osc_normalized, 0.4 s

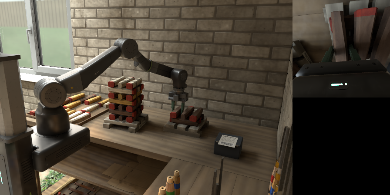R 675 -378 103, 0 1 -100, 3 -100 -1, 47. Base. Camera -689 -893 625, 84 45 -29, 48 -88 1

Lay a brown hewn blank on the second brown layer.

[0.010, 0.054, 0.318, -0.005, -0.007, 0.000, 0.14, 0.000, 0.000, 0.000]
